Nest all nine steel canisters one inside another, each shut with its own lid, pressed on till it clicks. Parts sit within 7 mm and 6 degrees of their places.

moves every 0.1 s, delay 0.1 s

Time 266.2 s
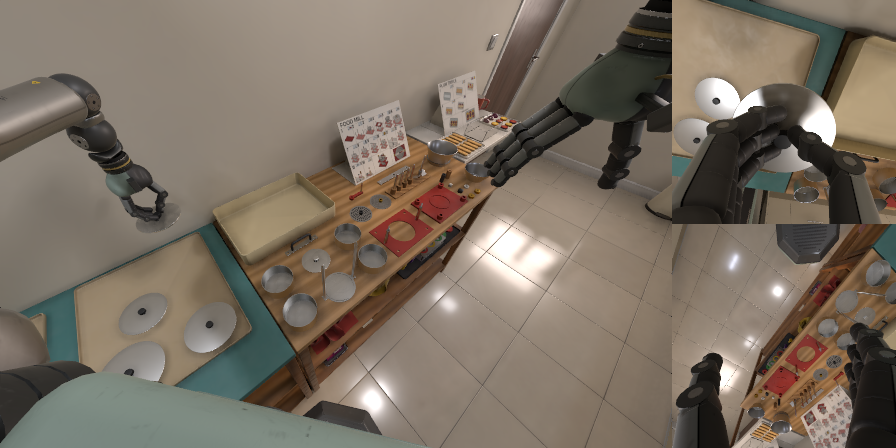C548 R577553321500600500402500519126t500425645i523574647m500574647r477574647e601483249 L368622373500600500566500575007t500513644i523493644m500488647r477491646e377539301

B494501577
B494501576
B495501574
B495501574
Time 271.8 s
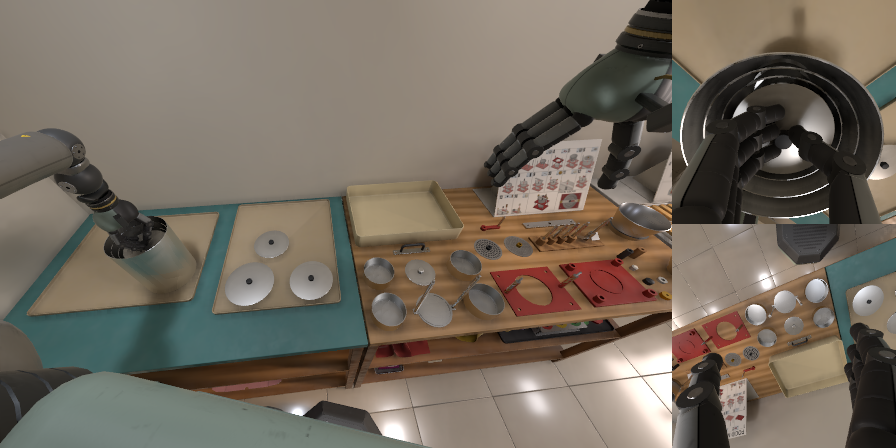C548 R578553321500600500402500519126t500425645i523574647m500574647r477574647e601483249 L351643364498600502563500577008t500514645i523492646m500488647r477491645e370549293

L502500499i500499500r500503499
L502503499m500503499r500502499
L502506499
L502507499
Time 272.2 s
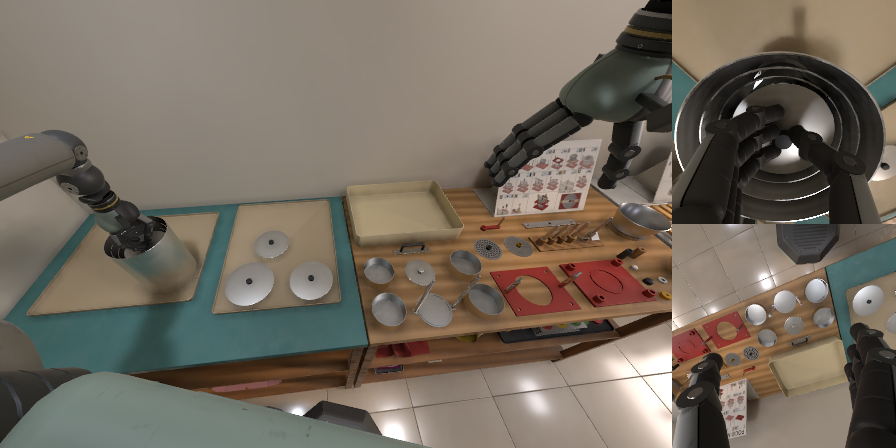C548 R578553321500600500402500519126t500425645i523574647m500574647r477574647e601483249 L351644364498600502563500577008t500514645i523491646m500488647r477491645e370549294

L501508499
L501510498i500501500m500504499r500503499
L501512498t500495498i500502499m500505498r500504498
L500511499500500500500t500491496i500503499m500506498r500503499
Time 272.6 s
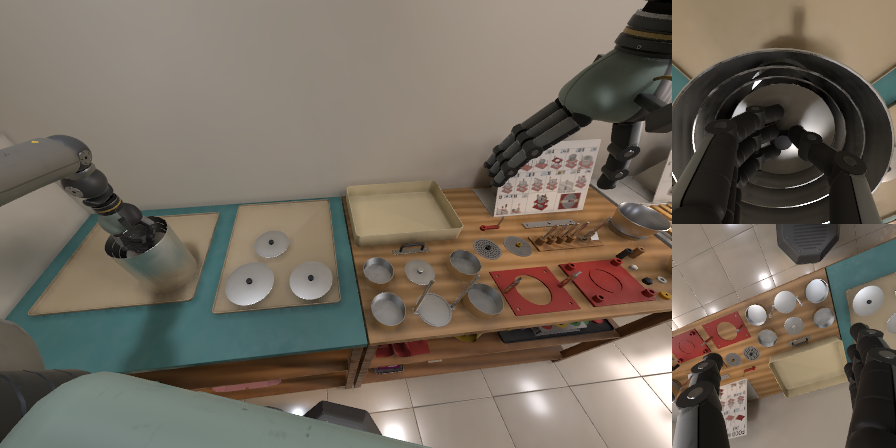C548 R577553322500600500402500519126t500425645i523574647m500574647r477574647e601483250 L351646365498600503563499577008t500513644i523491646m500487646r477491645e370550296

L500511498t500489495i500503498m500508498r500504499
L500511498t500487495i500504499m500509498r500506499
Lt500486493i500504498m500510497r500507498
L500508498t500485493m500511497
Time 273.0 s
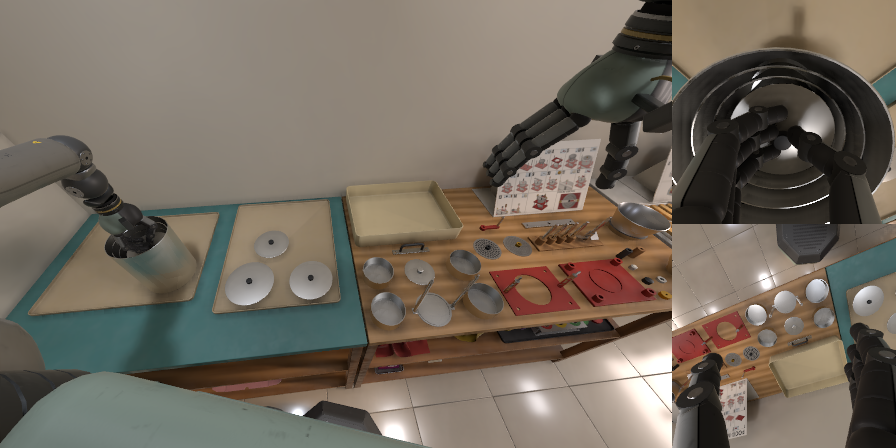C548 R577553322500600500402500519126t500425645i523574647m500574647r477574647e600483251 L351646365498600503563499577007t500512643i523495644m500487645r477491645e370550296

L500504498t500486493
L501500499
L501496499
L501494498
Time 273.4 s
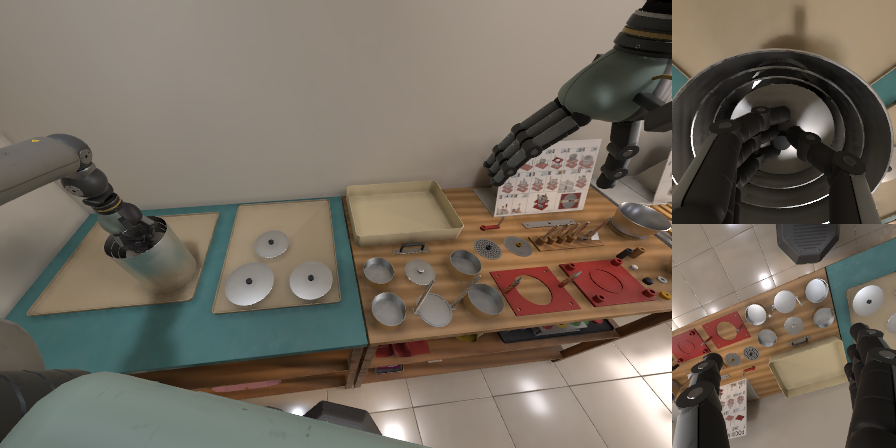C548 R578553322500600500402500519126t500425645i523574647m500574647r477574647e601483250 L352645364498600502563500577006t500511643i523497643m500487646r477490645e371550295

Lt500490495i500499501m500509497r500507498
hold
hold
Lt500490496
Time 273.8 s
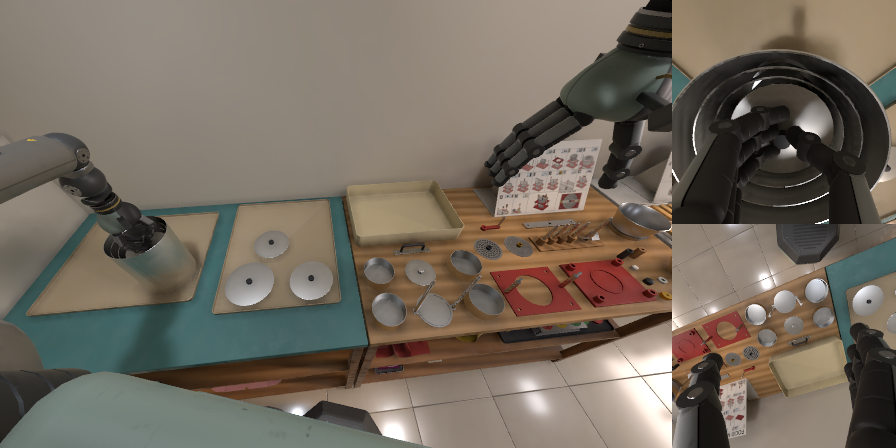C548 R578553321500600500402500519126t500425645i523574647m500574647r477574647e602483249 L352645364498600502563499577006t500511643i523496644m500487646r477490646e370550293

Lt500495498m500504499r500504499
Lt500501500m500499500r500500499
Lr500500499
Lt500501500i500499500r500499500
Lt500501500i500498500m500500499
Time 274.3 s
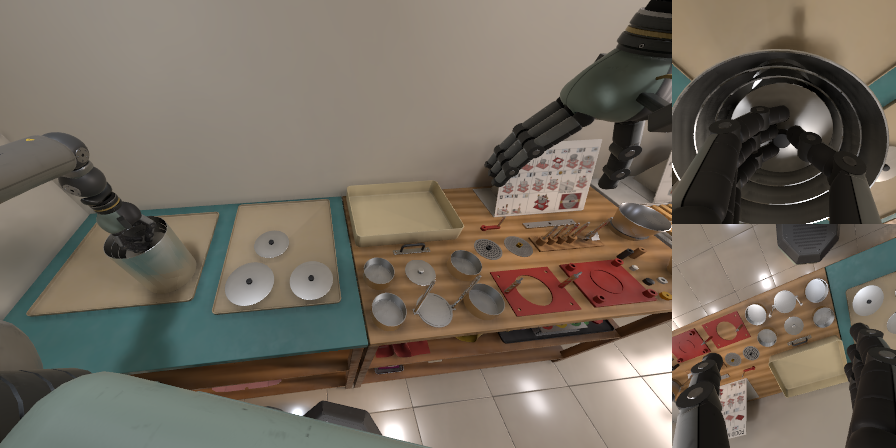C548 R578553321500600500402500519126t500425645i523574647m500574647r477574647e602483249 L352645364498600503563499577009t500512643i523496644m500486647r477489646e370550293

Lt500501500m500499500r500499500
Lt500505500i500494501m500495500r500495500
Lt500508501i500490502m500494500r500492500
Li500489502m500496500
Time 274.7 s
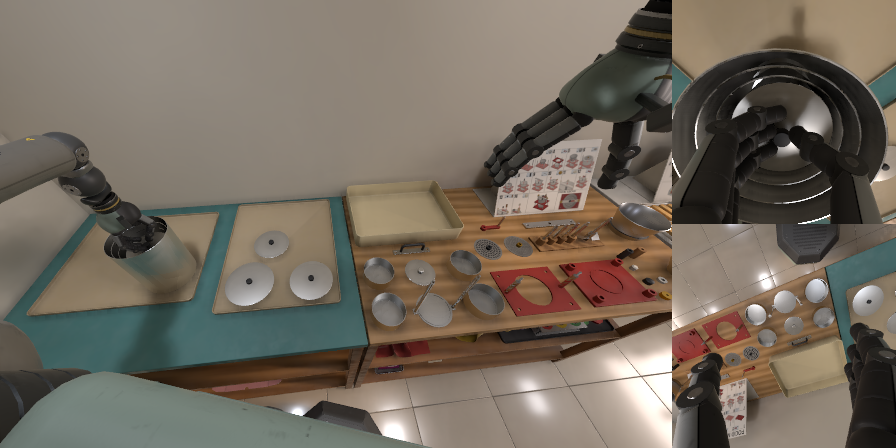C548 R578553321500600500402500519126t500425645i523574647m500574647r477574647e601483249 L352644364498600503563499577015t500515644i523492644m500483647r477486646e370550294

Lt500504501m500499500r500496500
Li500495501r500499500
hold
L501490499
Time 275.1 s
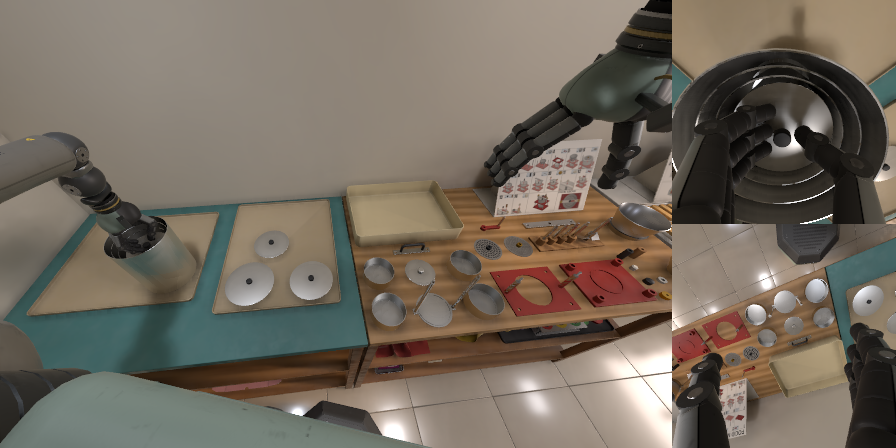C548 R578553321500600500402500519126t500425645i523574647m500574647r477574647e601483249 L352645364498600503563499577022t500520645i523482646m500481647r477481646e370550294

L501474500
L504464500499500500500
L508464501
L519473506499501499500t500504500i500496500m500497500r500497500
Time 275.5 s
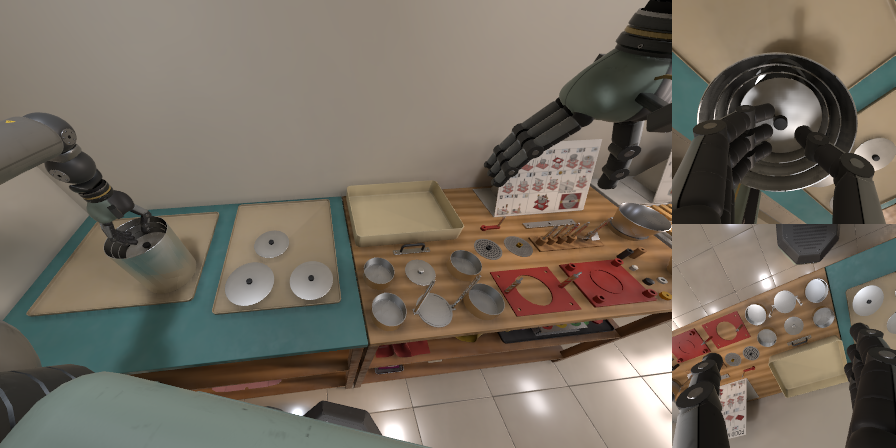C548 R578553321500600500402500519126t500425645i523574647m500574647r477574647e601483249 L353633365498600502563500577022t500520645i523482646m500481646r477481646e370547293

L535486511
L546495516499501499500m500497500
L549499516498501499500
L544499514
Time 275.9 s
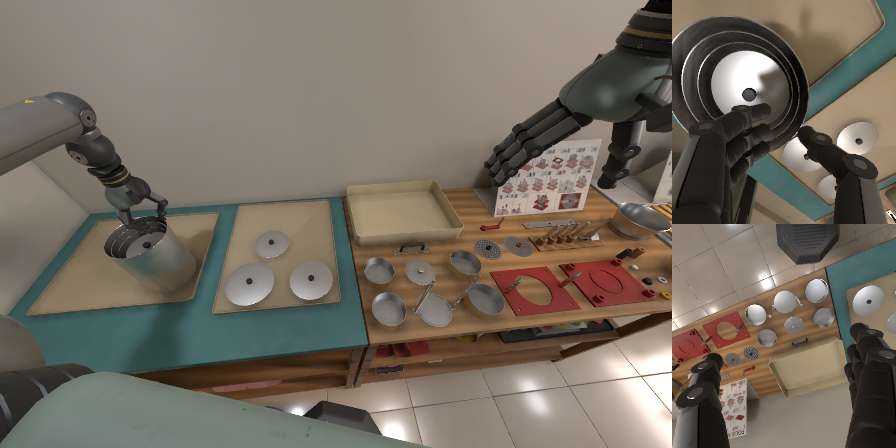C548 R578553321500600500402500519126t500425645i523574647m500574647r477574647e601483249 L368628371500600501564500577028t500524645i523478646m500478647r477478646e373544297

L533499510500501500500
L526502507e511497512
L524508506500501499500
L528516508
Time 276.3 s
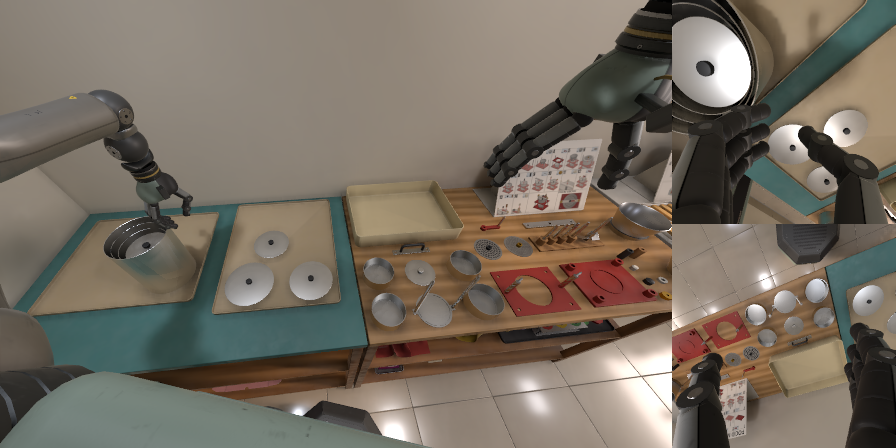C548 R577553321500600500402500519126t500425645i523574647m500574647r477574647e601483249 L382630375499600500565500576029t500524645i523478646m500477647r477478646e378543303

L536526512500501500500
L540530514
L542531514500501500500
L542530513501501500500
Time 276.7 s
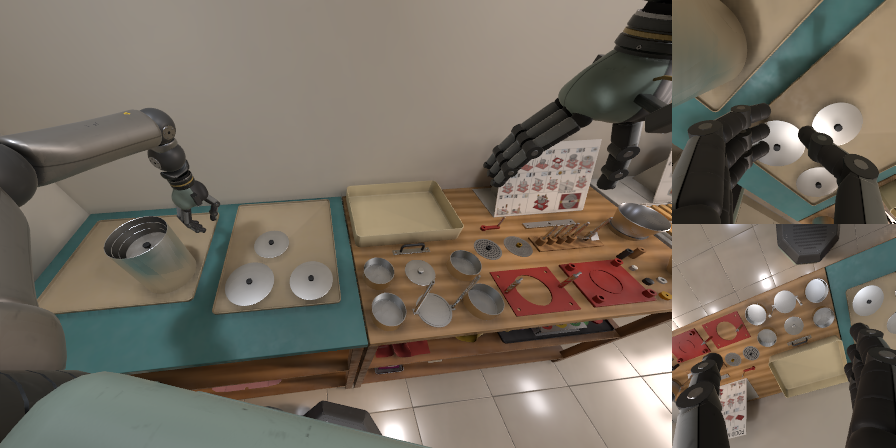C548 R578553321500600500402500519126t500425645i523574647m500574647r477574647e601483249 L397642381500600499566501575029t500524645i523478646m500477647r477478646e386547311

L540530512501501500500
L540531512
L541531513500501500500
L542530514501502500500
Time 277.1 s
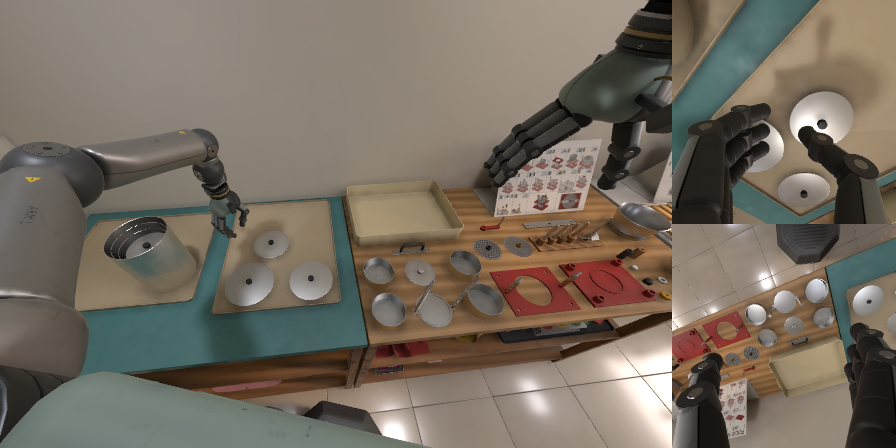C548 R577553321500600500402500519126t500425645i523574647m500574647r477574647e601483249 L415656388499600500567501574029t500524645i523478646m500477647r477478646e398554320

L542531514
L536527512500501500500
L529521509
L519513505
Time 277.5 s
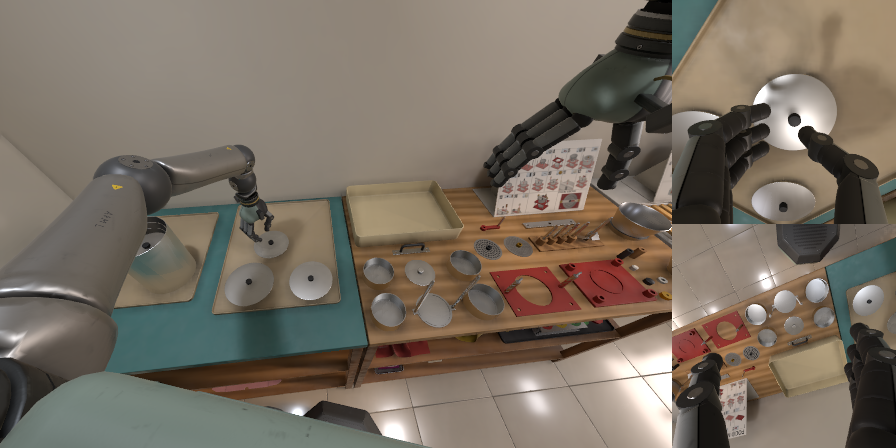C548 R577553321500600500402500519126t500425645i523574647m500574647r477574647e601483248 L431668394499600499569501572029t500524645i523478646m500477647r477478646e416564327

L508505500
hold
hold
hold
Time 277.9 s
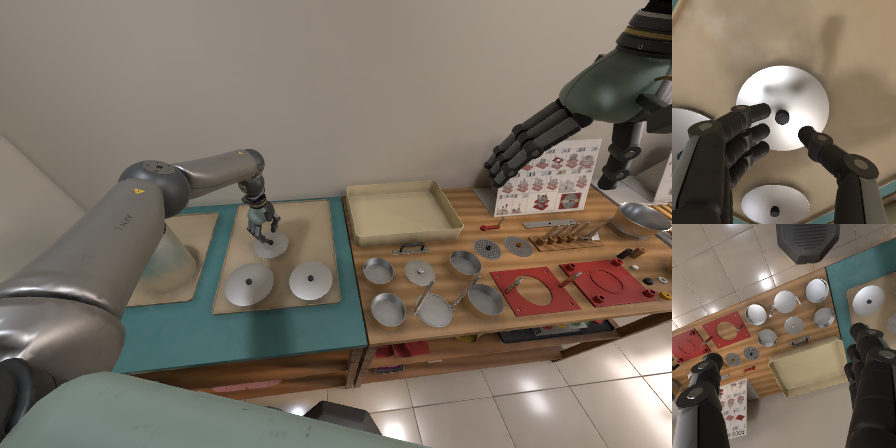C548 R577553321500600500402500519126t500425645i523574647m500574647r477574647e601483249 L435671395499600500569501572029t500524645i523478646m500477647r477478646e422567328

hold
hold
L499500498
hold
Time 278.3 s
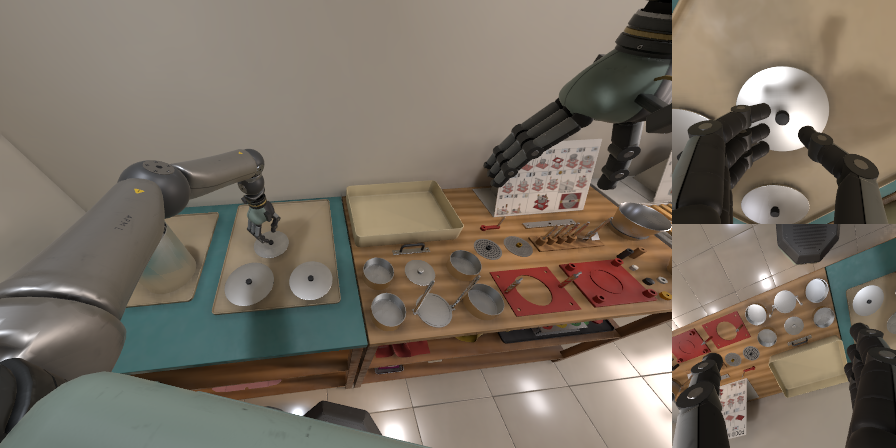C548 R577553321500600500402500519126t500425645i523574647m500574647r477574647e601483249 L435671395499600500569501572029t500524645i523478646m500477647r477478646e422567328

hold
hold
L499513498
L498526499
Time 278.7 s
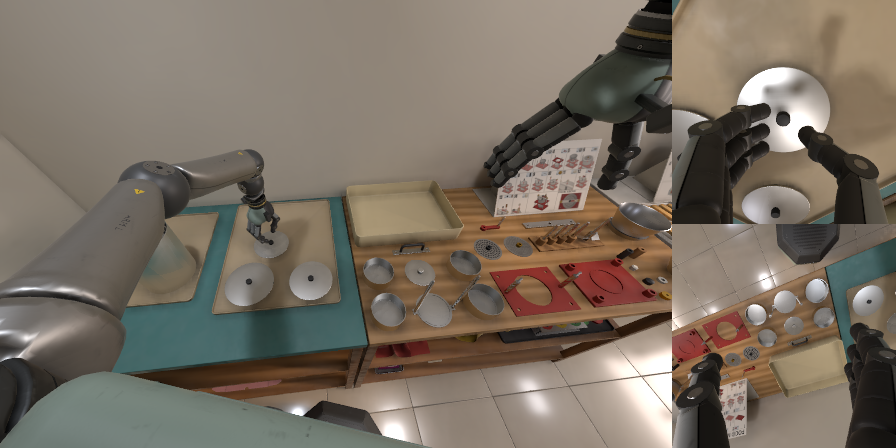C548 R577553321500600500402500519126t500425645i523574647m500574647r477574647e601483249 L434672395499600500569500572029t500524645i523478646m500477647r477478646e422567328

L500525499
L501515499
L500507498
Lt500499500i500501500m500502500r500501500
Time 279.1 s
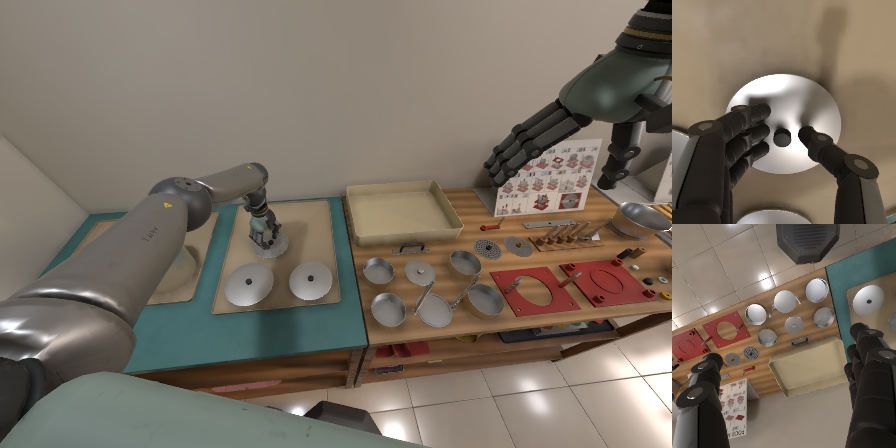C548 R577553321500600500402500519126t500425645i523574647m500574647r477574647e601483248 L434682395499600500569501572029t500524645i523478646m500477647r477478646e429575328

L499501496t500495500i500505500m500505500r500505500
Lt500492500i500508500m500509500r500508500
L500501497500500499500t500489500i500510500m500511500r500510500
Lt500490497i500504499m500506498r500505499
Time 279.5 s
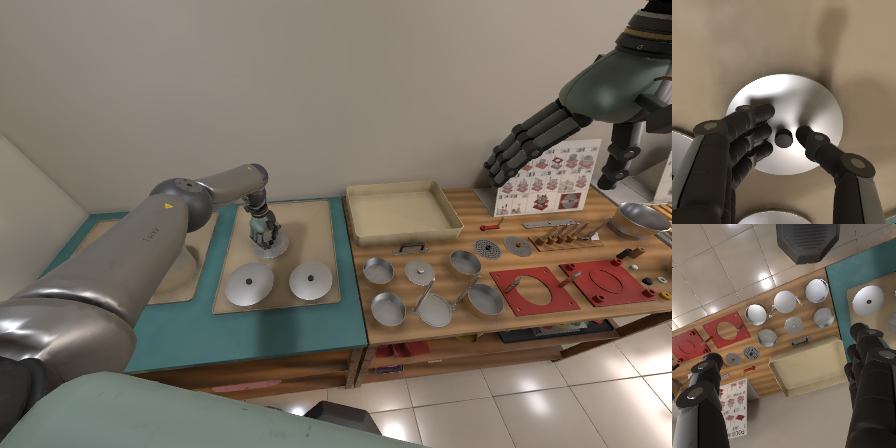C548 R577553321500600500402500519126t500425645i523574647m500574647r477574647e601483249 L434682396499600500569501572022t500520645i523483646m500480647r477483647e429576328

Lt500481491i500510496m500512496r500510496
L501502498t500475486i500512494m500516494r500513494
Lt500479489i500511496
Lt500481490m500515495r500510496
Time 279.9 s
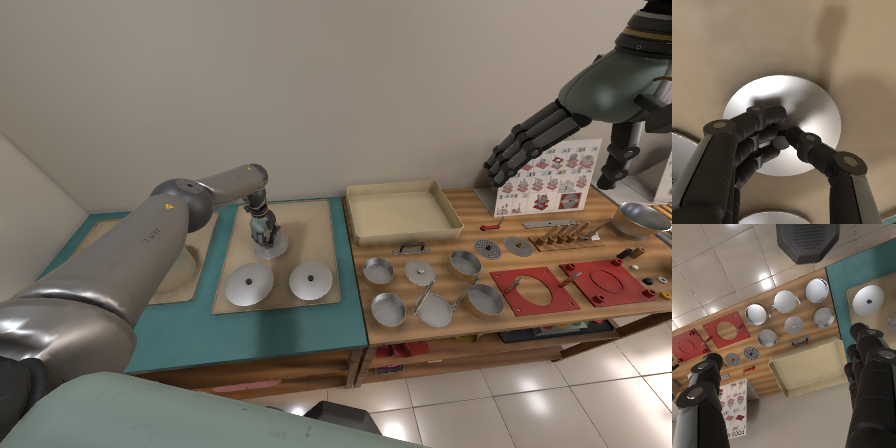C548 R577553321500600500402500519126t500425645i523574647m500574647r477574647e601483249 L434682396500600500569500572007t500510642i523495642m500486645r477490645e429576328

Lr500511496
Lm500515495
Lt500482491
hold
Lt500483492i500500501r500510496
Lt500484492i500499501m500514495
Lt500486493m500513496r500509497
L500495498i500498501
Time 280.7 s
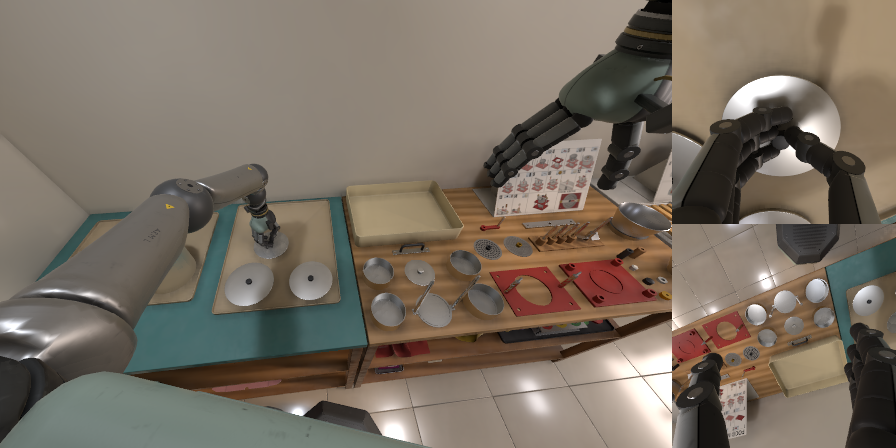C548 R577553321500600500402500519126t500425645i523574647m500574647r477574647e601483249 L434682396500600500569500572006t500510642i523499642m500486645r477490645e429576328

L499487498t500487494m500512496
L495477497501500500500t500490495i500497501m500511496r500508497
L489470494t500495498i500496502m500509497r500505498
L479464490r500506498
